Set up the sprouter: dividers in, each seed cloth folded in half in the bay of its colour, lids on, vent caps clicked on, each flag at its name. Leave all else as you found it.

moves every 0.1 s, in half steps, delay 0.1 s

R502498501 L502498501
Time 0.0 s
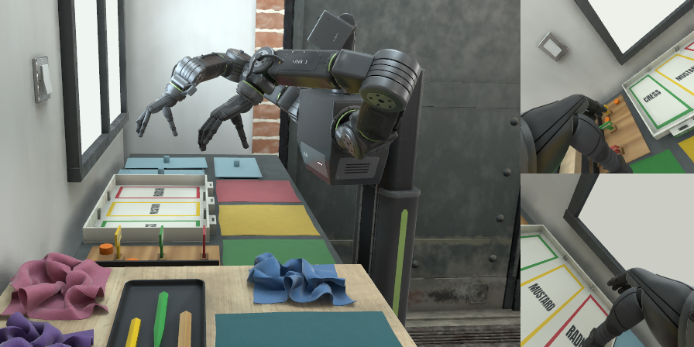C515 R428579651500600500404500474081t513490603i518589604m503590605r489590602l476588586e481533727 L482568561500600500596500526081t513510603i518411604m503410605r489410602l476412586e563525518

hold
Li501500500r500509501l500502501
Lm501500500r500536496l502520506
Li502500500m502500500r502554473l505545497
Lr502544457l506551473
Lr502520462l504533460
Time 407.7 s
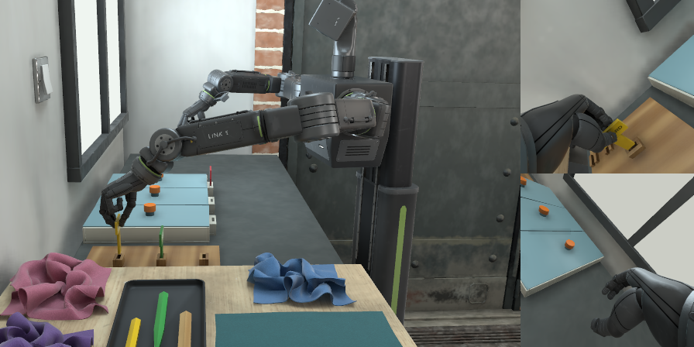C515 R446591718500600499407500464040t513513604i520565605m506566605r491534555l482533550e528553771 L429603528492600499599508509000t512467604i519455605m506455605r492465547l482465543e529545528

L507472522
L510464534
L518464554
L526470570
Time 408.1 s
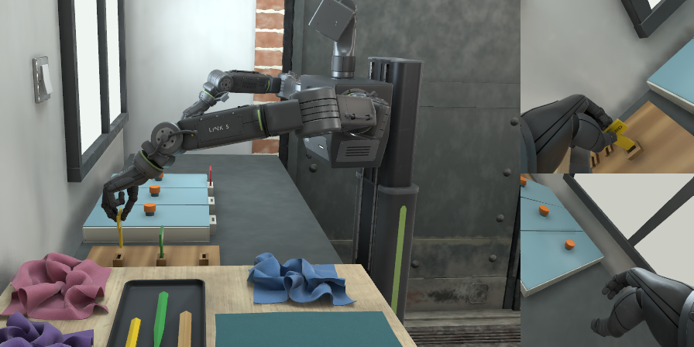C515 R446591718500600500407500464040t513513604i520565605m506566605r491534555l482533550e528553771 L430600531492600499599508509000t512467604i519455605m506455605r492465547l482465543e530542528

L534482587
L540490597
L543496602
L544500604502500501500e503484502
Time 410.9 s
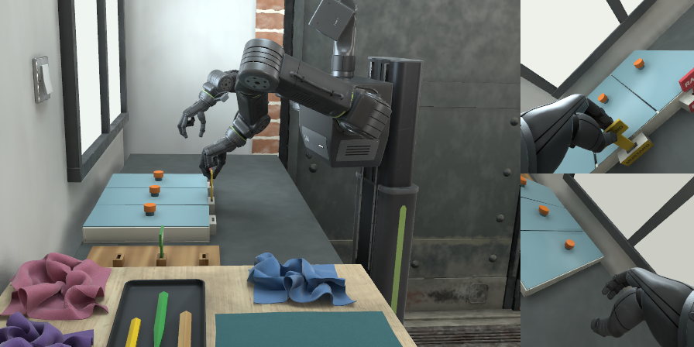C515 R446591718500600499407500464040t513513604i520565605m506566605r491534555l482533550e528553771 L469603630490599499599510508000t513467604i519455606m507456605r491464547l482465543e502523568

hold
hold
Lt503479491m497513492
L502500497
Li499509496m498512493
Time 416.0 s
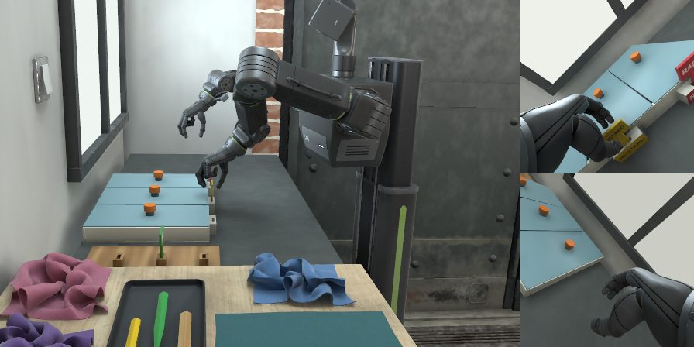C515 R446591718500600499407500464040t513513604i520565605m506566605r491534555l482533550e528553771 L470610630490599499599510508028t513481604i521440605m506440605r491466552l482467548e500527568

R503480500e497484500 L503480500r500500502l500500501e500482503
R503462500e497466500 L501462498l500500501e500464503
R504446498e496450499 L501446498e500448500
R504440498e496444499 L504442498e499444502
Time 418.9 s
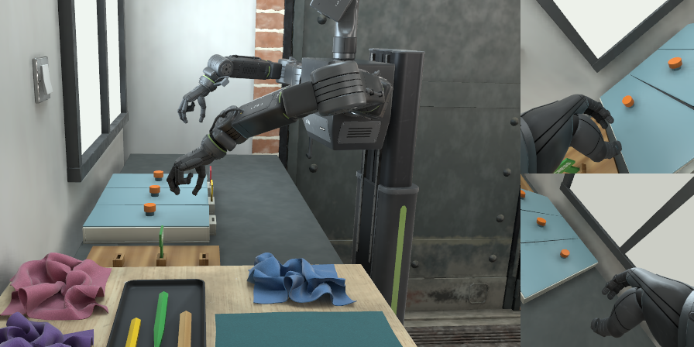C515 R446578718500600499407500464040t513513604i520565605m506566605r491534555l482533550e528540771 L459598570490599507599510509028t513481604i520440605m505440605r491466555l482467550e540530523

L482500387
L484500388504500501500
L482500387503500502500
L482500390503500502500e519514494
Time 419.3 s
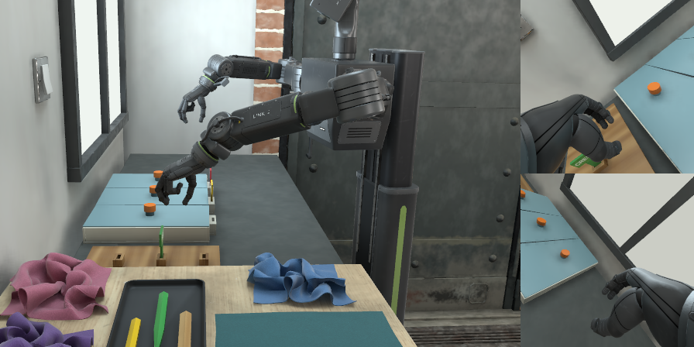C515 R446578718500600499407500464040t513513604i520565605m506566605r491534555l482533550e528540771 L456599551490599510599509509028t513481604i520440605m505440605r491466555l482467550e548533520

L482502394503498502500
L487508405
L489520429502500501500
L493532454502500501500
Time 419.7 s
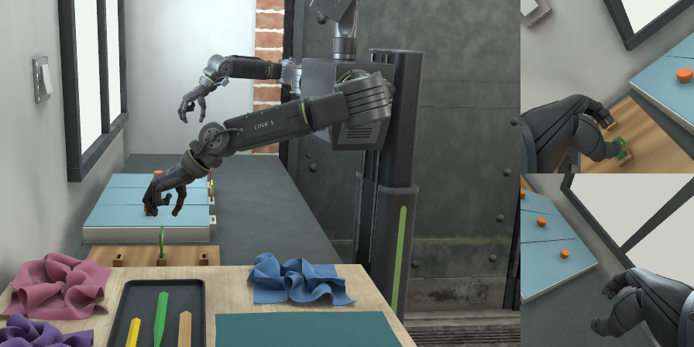C515 R446578718500600499407500464040t513513604i520565605m506566605r491534555l482533550e528541771 L452600534489599512599510510028t513481604i520440605m505440605r491466555l482467550e551535519

L497534476
L500528490
L501516498
L502508501
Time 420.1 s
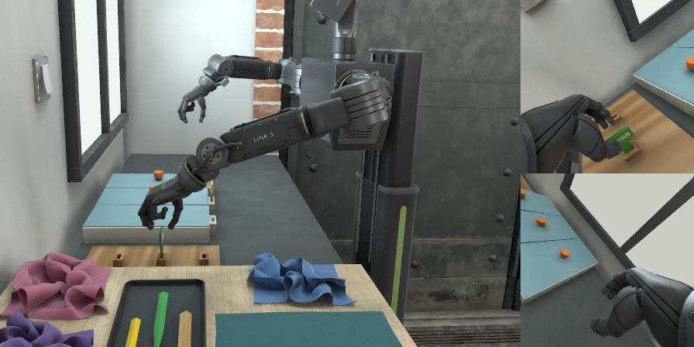C515 R446578717500600499407500464040t513513604i520565605m506566605r491534555l482533550e528541771 L452605529489599513599510510028t513481604i520440605m505440605r491466555l482467550e549538519

hold
hold
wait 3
L503498502
hold
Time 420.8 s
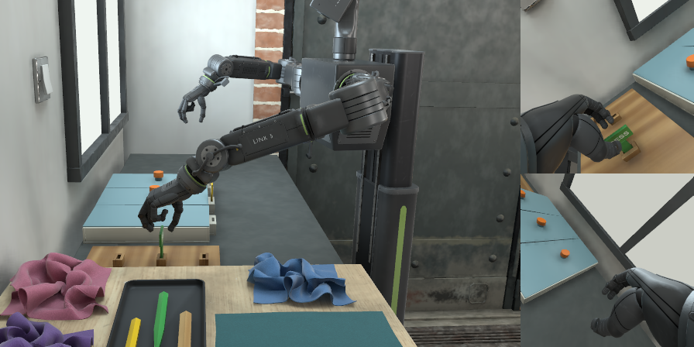C515 R446578718500600499407500464040t513513604i520565605m506566605r491534555l482533550e528541771 L452606529489599513599510510028t513481604i520440605m505440605r491466555l482467550e549538519

hold
hold
L502506501t500498500i500504500m500503500
L502512501t500496500i500506500m500505500
L502516501m500505500
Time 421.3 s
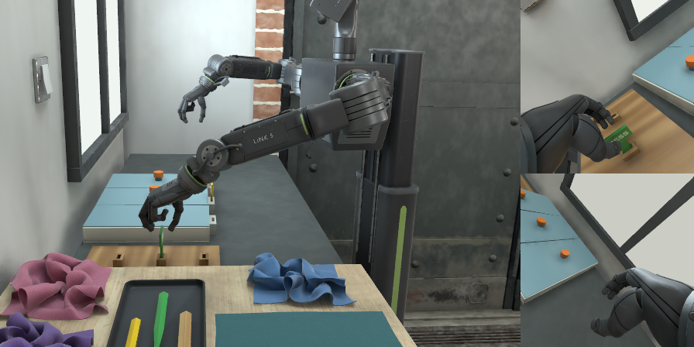C515 R446578718500600499407500464040t513513604i520565605m506566605r491534555l482533550e528541771 L452606530489599513599510510027t513481604i520441606m505441605r491466555l482467550e549538519

L503516500t499497501
L501514498t499497501m500502500
L501512498t500496499i499503499m500503499
Lt500498500i499500500m500501500
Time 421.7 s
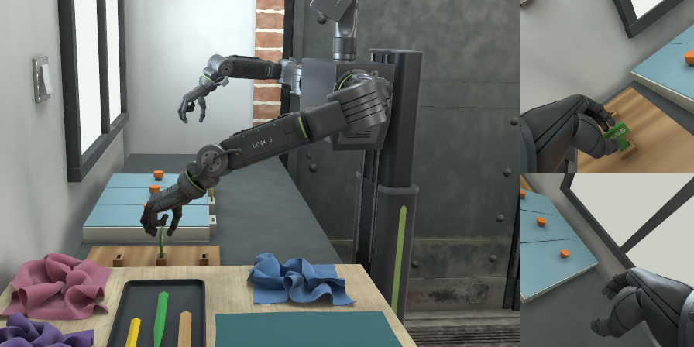C515 R446578718500600499407500464040t513513604i520565605m506566605r491534555l482533550e528541771 L452609530489599513599510510018t512477605i520446605m505446605r491466555l482467550e548539519

hold
L502500501i500499500
Lm500499500
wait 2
Lt500494500i500504500m500505500
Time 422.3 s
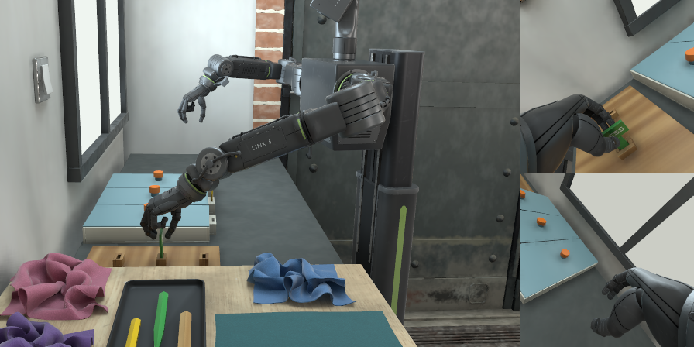C515 R446578718500600499407500464040t513513604i520565605m506566605r491534555l482533550e528541771 L451610530489599513599510510016t513475605i520447605m505446605r491466555l482467550e548539519

Lm500505500
Lt500494499i500504500m500505500
Lt500494499i500504500m500505500
Lt500495500i500504500m500505500
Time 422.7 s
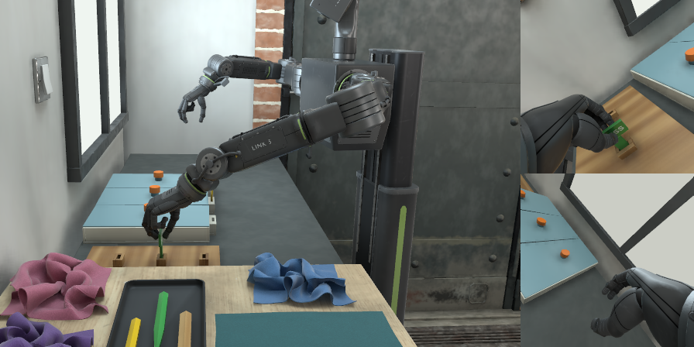C515 R446578718500600499407500464040t513513604i520565605m506566605r491534555l482533550e528541771 L451610530489599513599510510005t513469604i520451605m505451605r491466555l482467550e548539519

Lt500498500i500505500m500505500
Lt500496498i500502499m500502498
L503500500t501487495i499505498m499505497r500500498l500500499
Lt503479490i498507496m499508495l501500498
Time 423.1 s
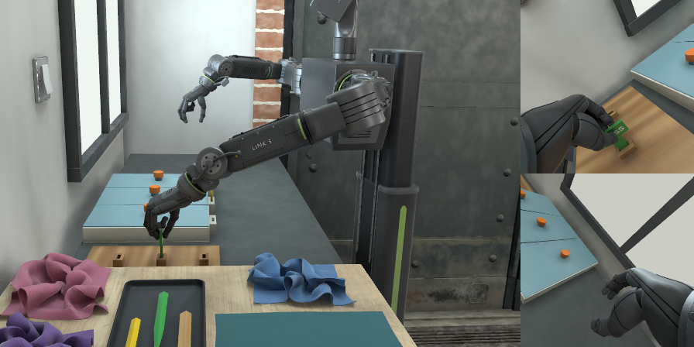C515 R446578718500600499407500464040t513513604i520565605m506566605r491534555l482533550e528541771 L452610530489599513599510510002t513468605i520453605m506454605r491466555l482467550e548539519

Lt503478490i498509496m499510495r500500497
Li498510496l501500498
Lm499511495r500500498l500500498
Lr500500498l500500498
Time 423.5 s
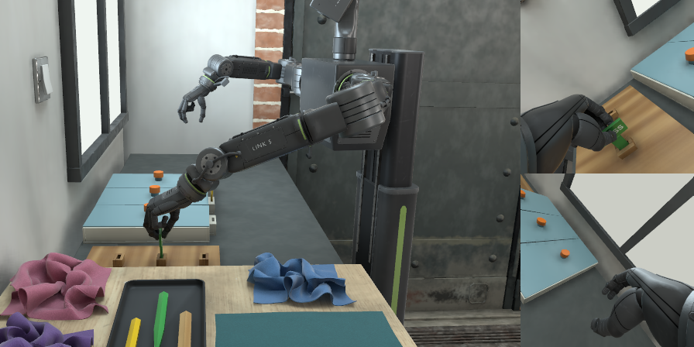C515 R446578718500600499407500464040t513513604i520565605m506566605r491534555l482533550e528541771 L452610530489599513599510510000t513466604i520453605m505454605r491466552l482467547e548539519

Lr500500498l500500498
hold
Lt502480491r500500498l500499498
hold
L502496501
L502492501r500499498l500499499
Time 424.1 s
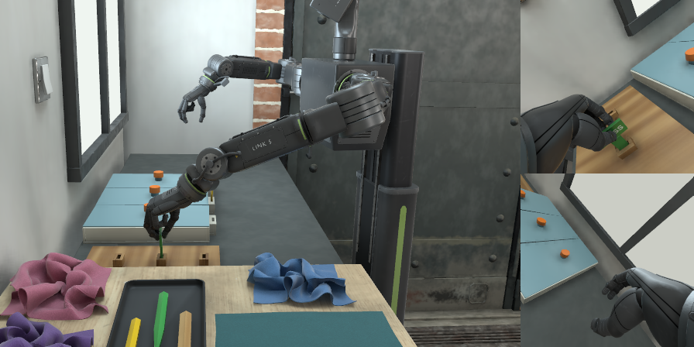C515 R446578718500600499407500464040t513513604i520565605m506566605r491534555l482533550e528541771 L452610530489599513599510510000t512466604i520453605m503454605r492466549l482466544e548539519

L502486501
L503484500
L503480500
L503478500
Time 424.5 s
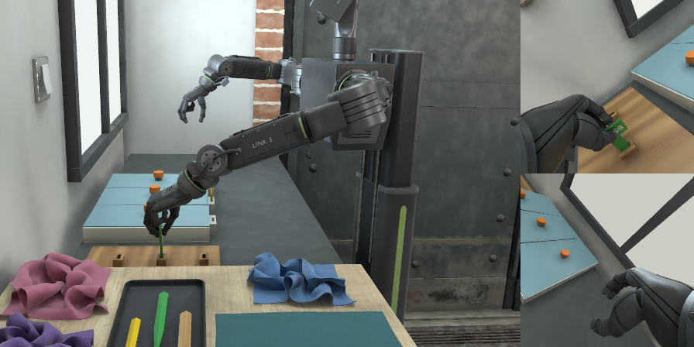C515 R446578718500600499407500464040t513513604i520565605m506566605r491534555l482533550e528541771 L452608530489599513599510510000t512466604i520453605m503454605r492465547l482465543e549539519

L502474501m501510494r500499499
L502474501e500488500
L502480501
hold
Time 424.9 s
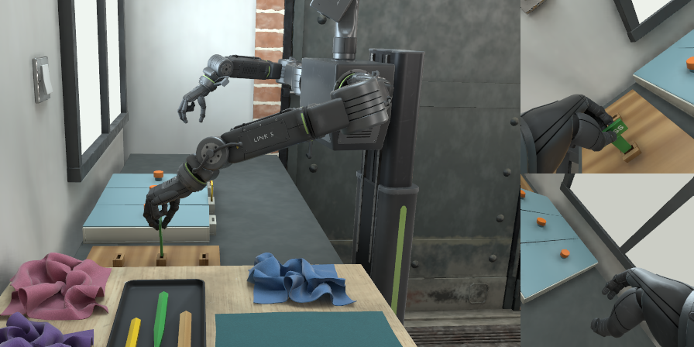C515 R446578718500600499407500464040t513513604i520565605m506566605r491534555l482533550e528540771 L452604530489599513599510510000t513466604i520453605m505454605r492465547l482465543e550538519

hold
hold
L505492506
L508486513
L512476525
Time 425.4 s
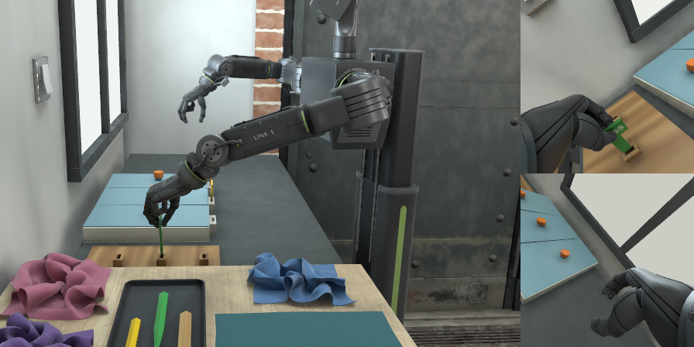C515 R446578717500600499407500464040t513513604i520565605m506566605r491534555l482533550e528540771 L452603530489599513599510510000t513466604i520453605m506454605r492464547l482465543e550537519

L515470538
L522472555
L530478572
L535486589
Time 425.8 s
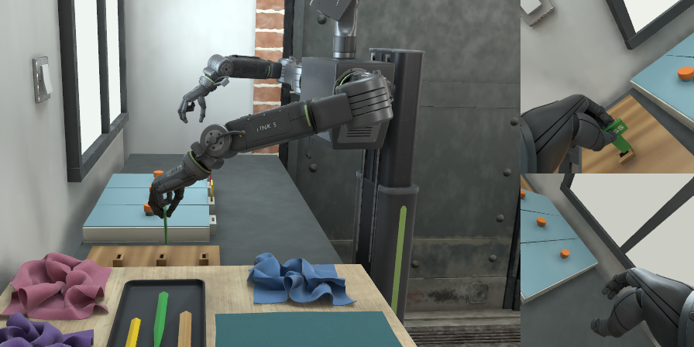C515 R446578718500600499407500464040t513513604i520565605m506566605r491534555l482533550e528540771 L454599535489599513599510510000t513466604i520453605m506454605r492464547l482465543e552536518

L538492598
L542498603
L542500603500502503500e497500500
L544500604
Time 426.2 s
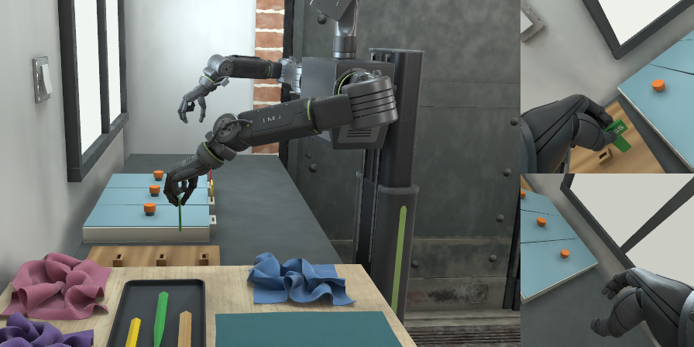C515 R446578718500600499407500464040t513513604i520565605m506566605r491534555l482533550e528540771 L460597551489599512599510510000t513466604i520453605m506454605r492464547l482465543e554536518

L541500605
L543500606
L542500603
L541502598
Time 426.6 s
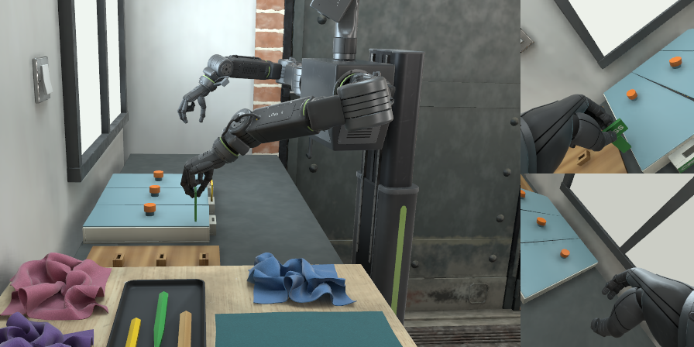C515 R446578718500600500407500464040t513513604i520565605m506566605r491534555l482533550e528541771 L467598568487598512599512510000t513466604i520453605m506454605r492464547l482465543e552537518

L536508587
L530518572502502501500
L522526555
L515526535e469514512
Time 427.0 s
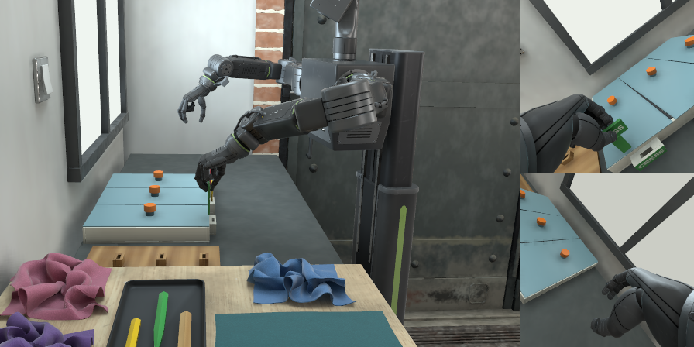C515 R446578718500600499407500464040t513513604i520565605m506566605r491534555l482533550e528541771 L473599584487598512599512510000t513466604i520453605m506454605r492464547l482465543e544538520

L511522520e478510507
L507514510e488502506
hold
hold
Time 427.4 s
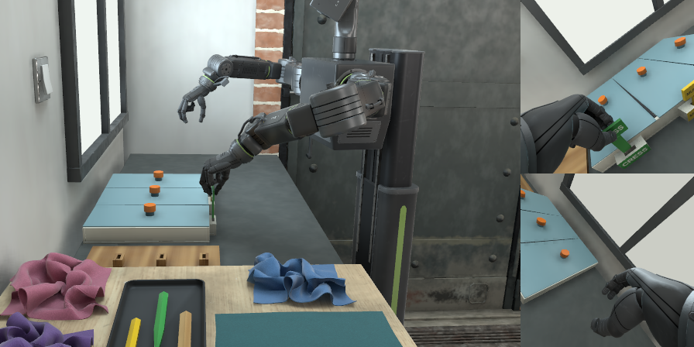C515 R446578718500600499407500464040t513513604i520565605m506566605r491534555l482533550e528540771 L474603589487598513599512509000t513466604i520453605m506454605r492464547l482465543e540540522

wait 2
L501500498
L500502500
L500504500
L502504501
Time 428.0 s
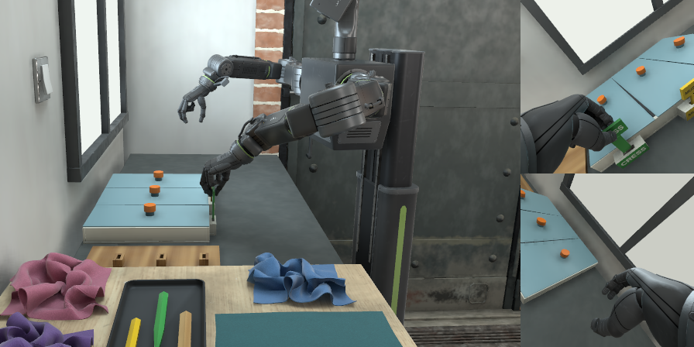C515 R446578718500600499407500464040t513513604i520565605m506566605r491534555l482533550e528540771 L474603589487598513599512509000t513466604i520453605m506454605r492464547l482465543e540540522

L503506500
L503506500
L501508498
L501510498
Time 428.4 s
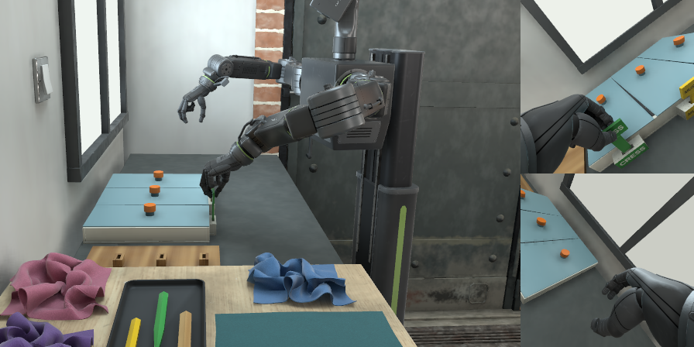C515 R446578718500600499407500464040t513513604i520565605m506566605r491534555l482533550e528540771 L474604589487598513599512509000t513466604i520453605m506454605r492464547l482465543e539541522

L501512498
L503512500
hold
hold
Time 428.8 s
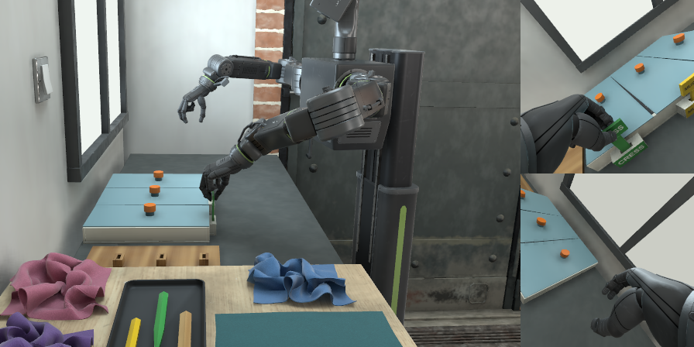C515 R446578718500600499407500464040t513513604i520565605m506566605r491534555l482533550e528540771 L474606589487598513599512509000t513466604i520453605m506454605r492464547l482465543e539542522

hold
hold
L503504500
L503508500
L501512498
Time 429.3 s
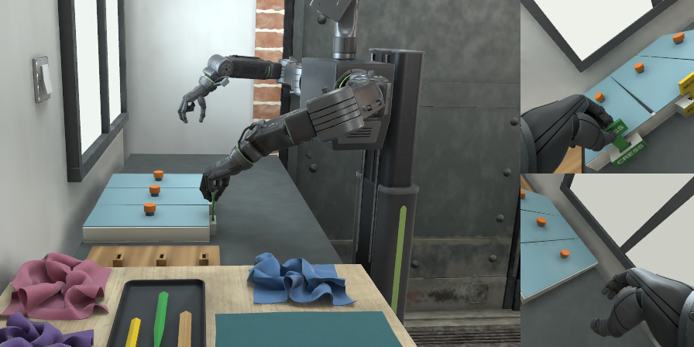C515 R446578718500600499407500464040t513513604i520565605m506566605r491534555l482533550e528540771 L474607589487598513599512509000t513466604i520453605m506454605r492464547l482465543e539543522

L501512498
L501512498
L503510500
L503510500
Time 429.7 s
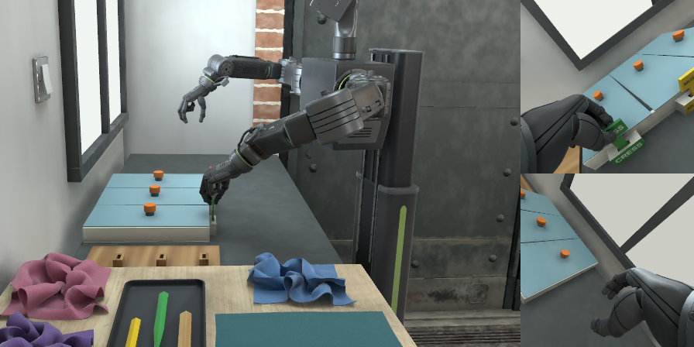C515 R446578718500600499407500464040t513513604i520565605m506566605r491534555l482533550e528540771 L474609589487598513599512509000t513466604i520453605m506454605r492464547l482465543e539544522

L503508500
L503508500
hold
hold
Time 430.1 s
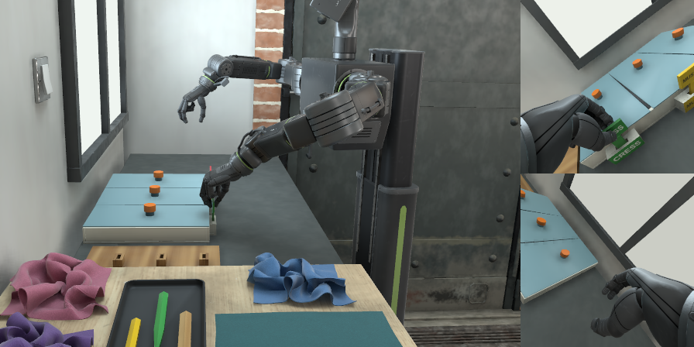C515 R446578718500600499407500464040t513513604i520565605m506566605r491534555l482533550e528540771 L474611589487598513599512509000t513466604i520453605m506454605r492464547l482465543e538545523

hold
L501502498t502485494i498508497m499507497
L501500498t501495498i499503499m500503499
L501498498t500501500i500499500m500499500
L503496500t500501500i500499500m500499500
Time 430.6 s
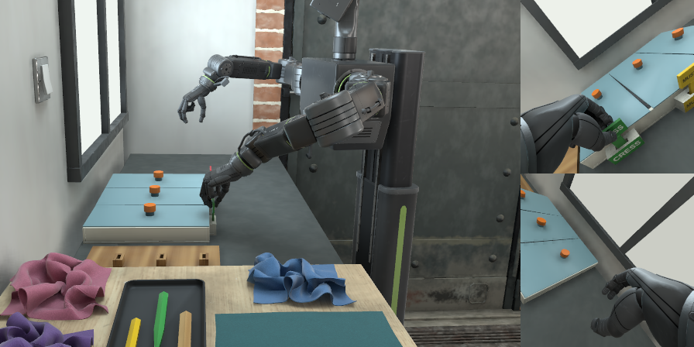C515 R446579718500600499407500464040t513513604i520565605m506566605r491534555l482533550e528540771 L474611589487598513599512509001t513467604i519453605m506454605r492464547l482465543e538545523

L503494500t500501500i500498500m500498500
L503492500t500502500i500498500m500498500
Lt500506500i500495500m500494500r500500501l500500501
Lt500512500i500489500m500489500r500502503
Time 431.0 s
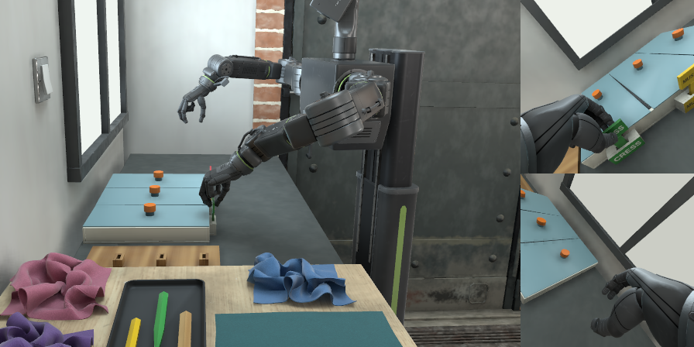C515 R446578718500600499407500464040t513513604i520565605m506566605r491534555l482533550e528540771 L474610589487598513599512509006t513469604i520450605m506451605r492464547l482465543e539545522

Lt500512500m500489500r500501505l501502503
L500498500r500501503l500501503
Lr500500502l501501504
Lr500499503l500501503
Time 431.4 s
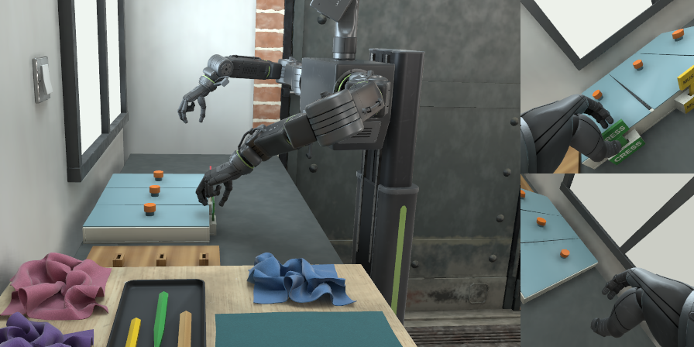C515 R446578718500600499407500464040t513513604i520565605m506566605r491534555l482533550e528540771 L474610589487598513599512509029t513481604i520440605m506440605r492466551l482466546e539544522

Rt500494500i500506500m500505500 L503494500t500504500i500496500m500496500r500500503
Rt500489500i500511500m500511500 L503486500t500509500i500490500m500491500
Rt500484500i500516500m500515500 L504470498t500514500i500486500m499486500r500500502l500500501
Rt500483499i500517499m500517500 L504454498t500517500i500483500m499484500
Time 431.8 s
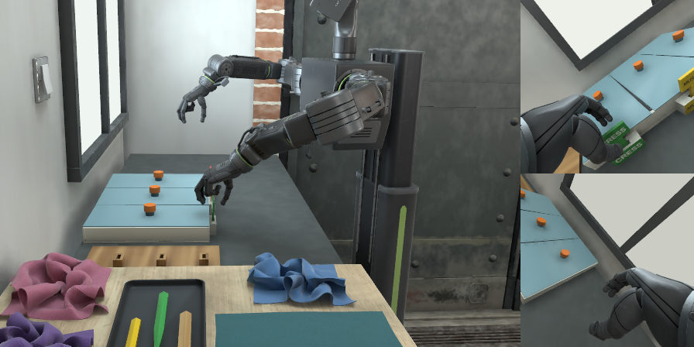C515 R446578718500600499407500464055t513506605i520573606m506573605r491534555l482533550e528540771 L474608589487598513599512509041t513487604i520433605m506433605r492466554l482467549e539544522

Rt500486499i500513499m499514500 L506440485498500499500t500518500i500483500m500483500r500500501e523462492
L510432465t500516499i500486499m500485500e545458485
L516434440497498498500e573462476
Rm500501500 L522444417497498498500i500497499e595478477
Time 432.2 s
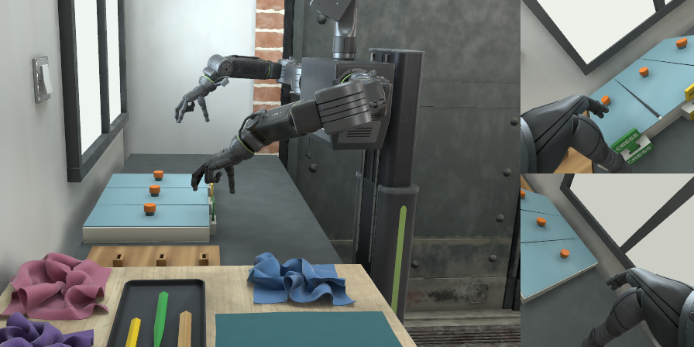C515 R446579718500600499407500464081t513490603i520588605m505589605r491534555l482533550e528540771 L475599586487598512599511509081t512508604i520413605m505413606r492466555l482467550e542539521

L525454402495498497500e611488475
L526460394496498495500
L527462392496498495500
L527462392496498495500
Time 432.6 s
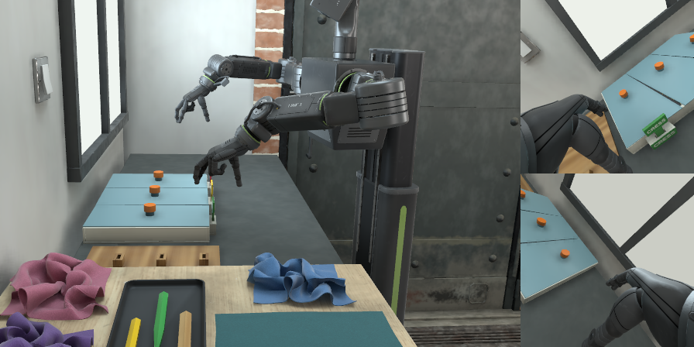C515 R446578718500600499407500464081t513490603i520587605m505590606r491534555l482533550e528540771 L479591569489599510599510510081t512511603i520411604m505411606r492466555l482467550e560536517

L527462396496500495500
L524464400495500497500
L522468410495500497500
L519472425495498497500
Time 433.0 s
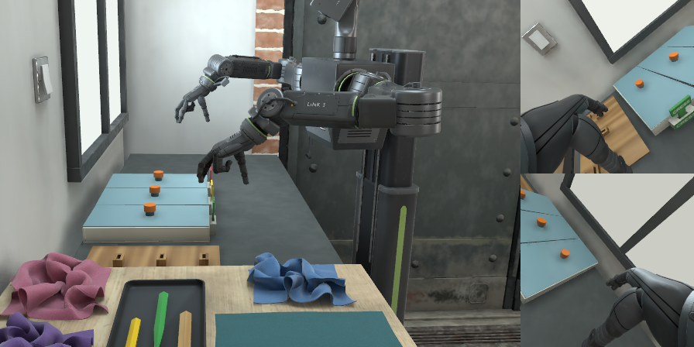C515 R446578718500600499407500464081t513490603i520587605m505590606r491534555l482533550e528540771 L483585552492599508599507510081t512511603i520411604m505411606r492466555l482467550e576539517

L514478442
L512484459
L508490474
hold
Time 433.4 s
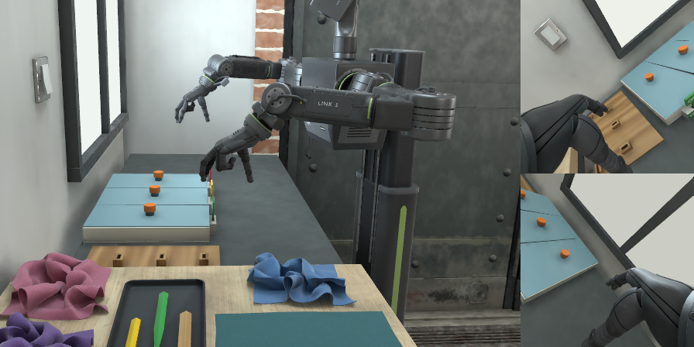C515 R446578718500600499407500464081t513490603i520587605m505590606r491534555l482533550e528540771 L485581542493600507599506511081t512511603i520411604m505411606r492466555l482467550e583541518

hold
hold
hold
hold
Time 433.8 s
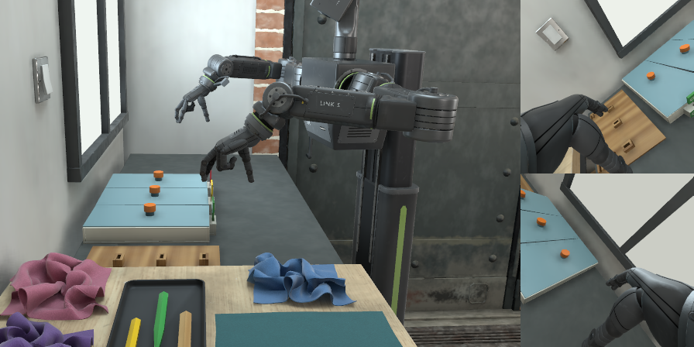C515 R446578718500600499407500464081t513490603i520587605m505590606r491534555l482533550e528540771 L486581541493600506599506511081t512511603i520411604m505411606r492466555l482467550e584541518

hold
hold
hold
hold
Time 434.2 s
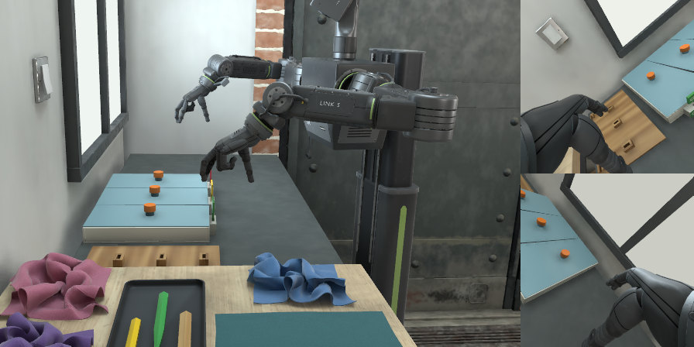C515 R446578718500600499407500464081t513490603i520587605m505590606r491534555l482533550e528540771 L486581541493600506599506511081t512511603i520411604m505411606r492466555l482467550e584541518

hold
hold
hold
hold
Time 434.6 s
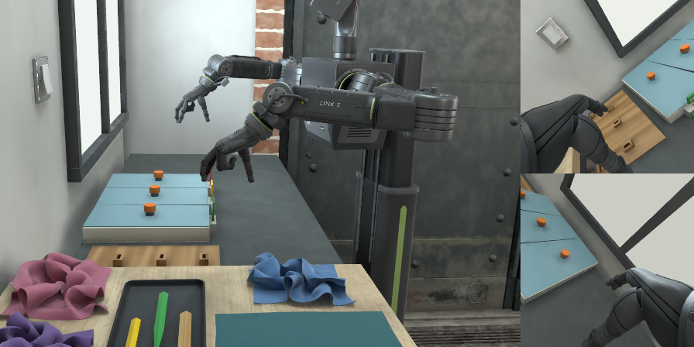C515 R446578718500600499407500464081t513490603i520587605m505590606r491534555l482533550e528540771 L486581541493600506599506511081t512511603i520411604m505411606r492466555l482467550e584541518

done
